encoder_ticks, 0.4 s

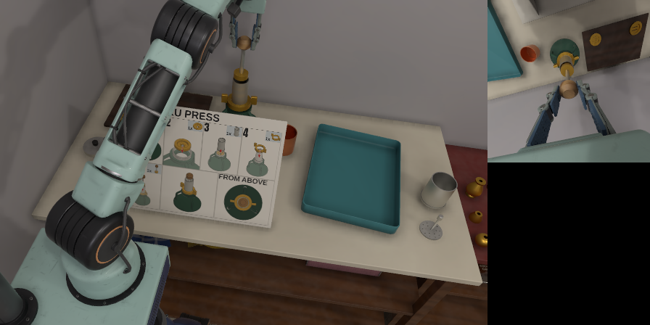R joints 27 45 23 49 -13 76 -10, 690 -177 336, 22 1 -97, 0 100 1, 39. Torso joints 378. Base. Camera -319 -268 964, 67 4 -75, 13 -99 6
2355,2559,2315,2606,1895,2913,1938,39,378,0,0,2048

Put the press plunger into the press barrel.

2362,2554,2315,2633,1897,2891,1938,28,378,0,0,2048
